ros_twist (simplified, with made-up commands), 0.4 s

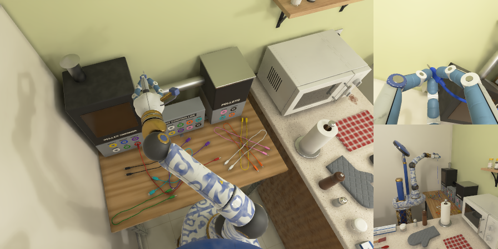R 514 157 753, 98 -8 -16, -15 2 -99, 9, tips 0 -15 147, 14 1 146, -8 -2 143. Base. Camera 9 180 1335, 47 -15 -87, -32 -95 -1

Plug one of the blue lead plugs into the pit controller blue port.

twist: {linear: {x: 0.005, y: 0.027, z: 0.204}, angular: {x: -0.01, y: -0.12, z: 0.20}}
gripper: {position: 0.009}
thumb: {thumb_x: 0.000, thumb_y: 0.000, thumb_z: 0.000}
index: {index_x: 0.000, index_y: 0.000, index_z: 0.000}
middle: {middle_x: 0.000, middle_y: 0.000, middle_z: 0.000}
cmd_vel: {linear: {x: 0.000, y: 0.000}, angular: {z: 0.000}}
